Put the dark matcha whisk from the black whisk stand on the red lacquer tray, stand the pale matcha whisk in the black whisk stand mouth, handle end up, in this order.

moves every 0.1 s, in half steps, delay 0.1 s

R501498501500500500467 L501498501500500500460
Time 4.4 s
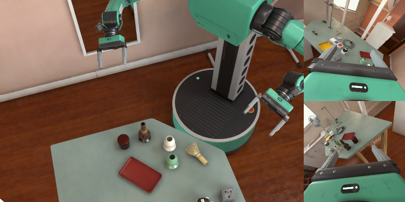C557 R441843516503542409406532512110e444862649 L581813423429523433429478567110e700840489

R504502496500498500500 L494502505499502501460
R509512489500496503500 L483506511496508501463
R518526472501492507500 L461514517491514502500
R530542456501488510500 L437524526487522507500
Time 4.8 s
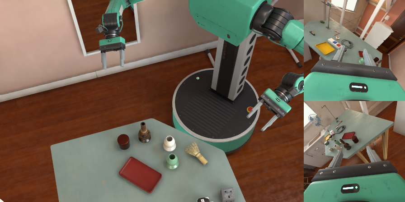C557 R442844515504542409406532511077e444863647 L580814424427522435431479569058e700840489

R536554442501484513500 L418532532484528506500
R542560437501482513500 L409536537484530504500
R539554442501484513500 L416536536486526499500
R532544455501486510500 L432530530487520498500
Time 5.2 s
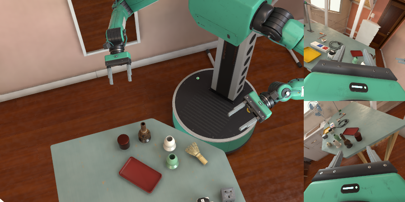C557 R450857501511544411402522498077e446870636 L560822430414512450448486585058e697836482

R527536464500488508500 L442524529490518498500e469486458
R527534464500488508500 L444524527492516497500e463502460
R527540459501488510500 L439528526493516495500
R529544454501488510500 L432532527493516493500
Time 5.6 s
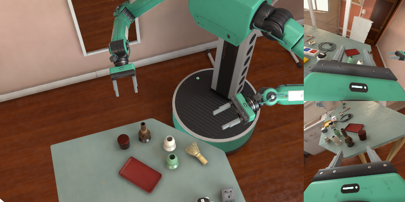C557 R456866491517545412402515489077e448874627 L547829436409511460459493591058e689834473

R532546452501486510500 L425536531492516491500
R538554444501484513500 L415540538492516488500
R539556437501482513500 L406546540495516483500e407548455
R535554438502484511500 L405548539497514479500e397544456
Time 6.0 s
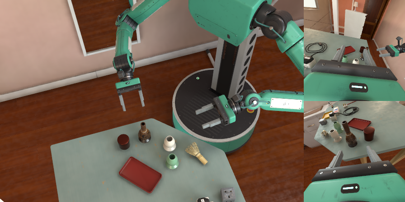C557 R464878479523548415403506477077e451878616 L529838442406516470470501595058e675844464

R528544447501488510500 L404548540500512476500e391536459
R518528464500492506500 L405550541503510473500e384530463
R511512482500496503500 L408550541504508469500e380524467
R504504496500498503500 L411550539506506468500
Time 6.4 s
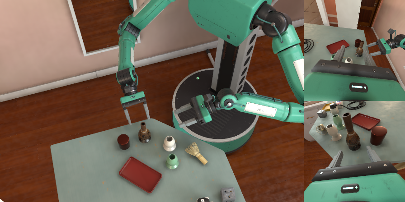C557 R469886468527550417405501469077e454879604 L511848449408531477478505597058e651853455

L412552535510504466500
L420552525513502469500
L436544516511500474500
R501498501 L459532508509500481500
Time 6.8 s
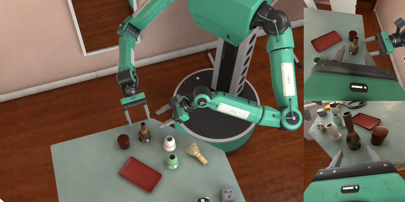C557 R469887467527550418405500468077e454879603 L489862456419556484482502598058e625855451

L480516502505500490500
L493506501502500496500
hold
hold
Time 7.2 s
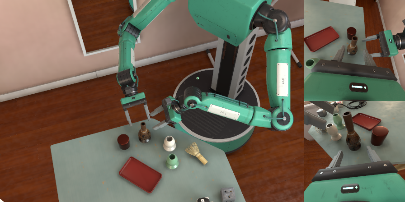C557 R469887467527550418405500468077e454880603 L484866456423563486482500598058e615854450

R501498501
hold
hold
R503496503 L504496502
hold
R501496501
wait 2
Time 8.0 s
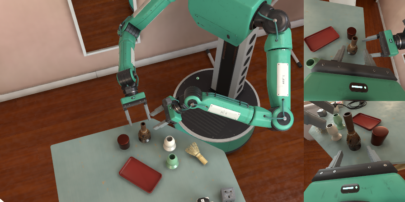C557 R469887467527550418405500468077e454880603 L485865456423563486482500598058e616854450

R504502496 L496502501
R508508485 L486510499
R511518471 L472520496
R516524461 L462530491
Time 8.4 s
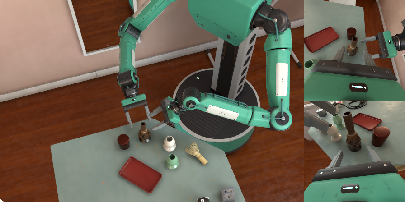C557 R470888465527550418405500469077e454880602 L482867456423563486482500598058e614854450

R519528455 L458532490
R519526455 L459532491
R513518469 L471522495
R508510482 L485512498
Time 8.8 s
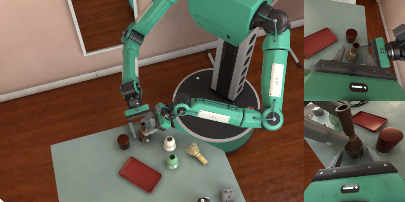C557 R474895455527550418405500468077e459881593 L473875453423563486482500598058e607857452

L493504501
R503498500
hold
hold
R501498501500500500474 L501498501500500500460
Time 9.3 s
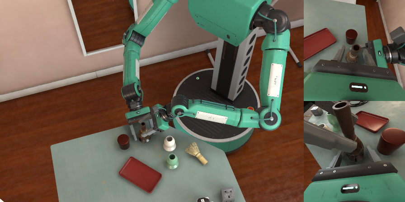C557 R474896453527550418405500468077e460881590 L471876453423563486482500598058e605857453

L501498501500500500460
L501496501500500500460
L501496501500500500465
L501498501
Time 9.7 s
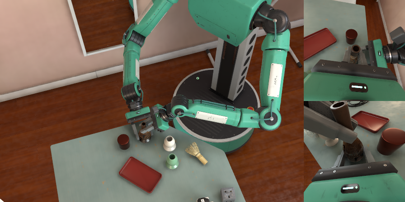C557 R474896453527550418405500468055e460881590 L471876453423563486482500598021e605857453

Le497508506
L501496501
R501500501 L501492501
R500502503 L501490501
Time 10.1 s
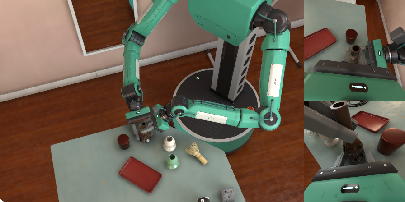C557 R474896453527550418405500468055e460881590 L471876453423563486482500598021e604858454

L501488501
L501488501
L501486501
L501486501
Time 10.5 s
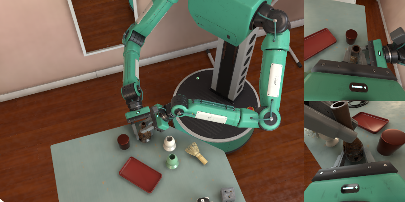C557 R474895453528549417405500468055e460881591 L471875453424563486482500598021e604858453

L501486501
L503486503
R503510503 L503486503
L501484501
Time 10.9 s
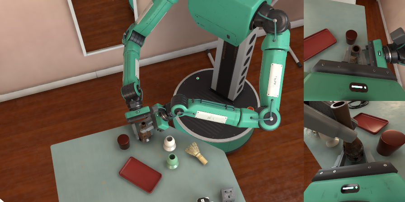C557 R474895453528549417405500468055e460881591 L471874453423563486482500598021e604857453

L504496502
hold
L503500503
hold
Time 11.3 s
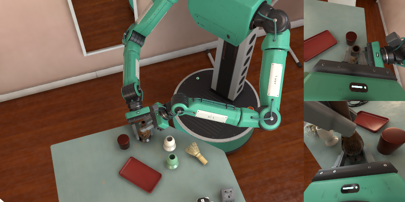C557 R474896453527550418405500469055e460881591 L471872453423562486482500598021e604857453

L501498501
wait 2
L501490501
L501476501
L501458499
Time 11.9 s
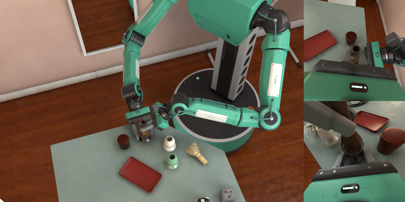C557 R474896453527550418405500468055e460881591 L471871453423563486482500598021e604856453

L502446493500498500500
L500452476500492500500
L496470455500484500500
L494494429500476500500
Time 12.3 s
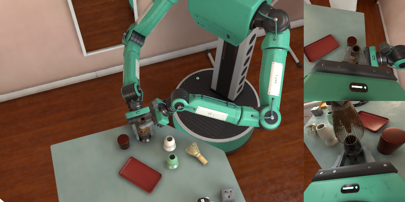C557 R474896453527550418405500468055e460881591 L471863451424563485481500598021e602852450

L494514411499470501500
L494524402499468501500
L493528401499468501500
L494530399497466500500e466508513
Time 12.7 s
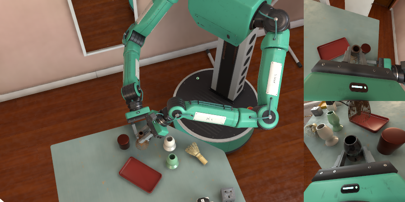C557 R474896453527550418405500468055e460881591 L470864431429563469459500591021e599851451

L495532406499468499500e461508514
L497536426500472500500
L499538446499478501500
L500534470499486501500
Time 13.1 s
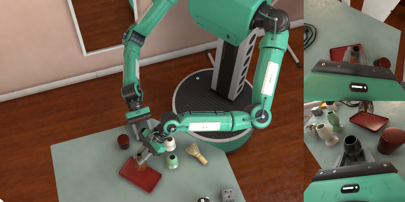C557 R474896453527550418405500468055e460882591 L468871411438563453439500579021e592852453

L500524492
L503512500499498499500
hold
hold
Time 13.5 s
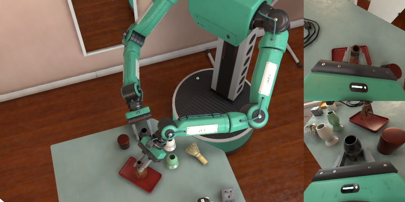C557 R474896453527550418405500468055e460881591 L468877407441563449434500575021e591854455

hold
L501504501
L501510501
L501516501
L501516501
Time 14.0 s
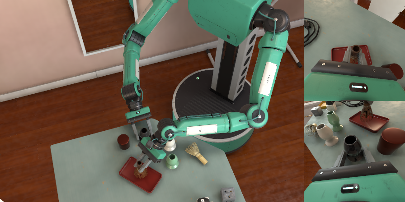C557 R474896453527550418405500468055e460882591 L468879407442563448434500575021e591854455

L501512501
L501506501
hold
L501508501
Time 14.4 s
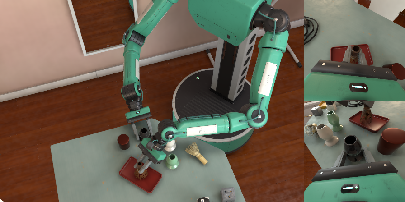C557 R474896453527550418405500469055e460881591 L468881407441562448434500575021e591855455

hold
hold
L501498501
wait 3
R501502501500500500522 L501498501500500500537
hold
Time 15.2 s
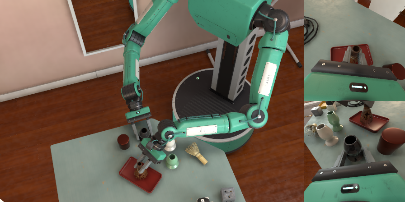C557 R474896453527550418405500468055e460882591 L468881407442563448434500575021e591855455

hold
R501496501
hold
hold
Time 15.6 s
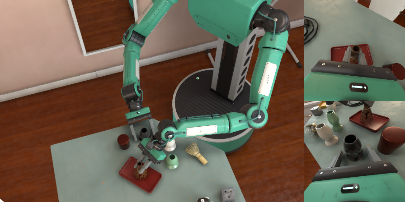C557 R474896453527550418405500468077e460882591 L468881407442563449434500575021e591855455

L501498501
hold
R501494504 L504494504
R498484513 L512488510501498501500
